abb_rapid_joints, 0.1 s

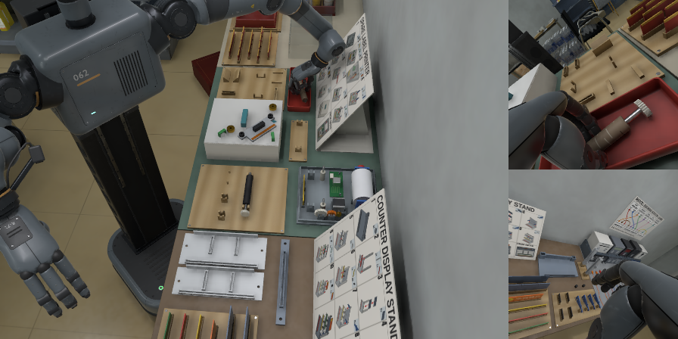R joints 34 71 0 122 69 -97 39, 538 -319 476, 0 0 -100, 100 0 0, 96, tips 17 -13 122, 29 106 123, 6 107 125, -18 107 121. L joints 23 88 -115 47 -12 74 -21, 120 671 22, 2 3 -100, 56 83 3, 21, tips 17 -27 124, 25 -65 125, 6 -64 125, -14 -43 56. Torso joints 735. Base. Camera 1017 -272 1125, -50 39 -77, 65 76 -5
T_ROB_R: MoveAbsJ [33.6,71.4,-0.2,122.3,68.7,-97.5,39.5], vmax, fine, tool0;
T_ROB_R: g_MoveTo 96.0;
T_ROB_R: Set_thumb [16.8,-12.7,121.9];
T_ROB_R: Set_index [29.1,106.0,123.5];
T_ROB_R: Set_middle [5.6,107.0,124.6];
T_ROB_R: Set_ring [-18.0,106.8,121.1];
T_ROB_L: MoveAbsJ [22.6,87.5,-115.2,46.8,-12.3,74.1,-21.0], vmax, fine, tool0;
T_ROB_L: g_MoveTo 20.6;
T_ROB_L: Set_thumb [16.9,-27.2,124.2];
T_ROB_L: Set_index [25.1,-64.5,124.7];
T_ROB_L: Set_middle [5.6,-64.1,124.6];
T_ROB_L: Set_ring [-13.6,-43.0,56.3];
Set_torso [735.1];
Set_base [0.0,0.0,0.0];

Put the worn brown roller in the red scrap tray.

T_ROB_R: MoveAbsJ [33.7,71.4,-0.3,122.3,68.7,-97.5,39.5], vmax, fine, tool0;
T_ROB_L: MoveAbsJ [22.5,87.4,-115.2,46.6,-12.2,74.2,-21.1], vmax, fine, tool0;
T_ROB_L: g_MoveTo 27.7;
T_ROB_L: Set_thumb [16.9,-23.2,124.2];
T_ROB_L: Set_index [25.1,-69.5,124.7];
T_ROB_L: Set_middle [5.6,-69.1,124.6];
T_ROB_L: Set_ring [-13.6,-42.0,58.3];
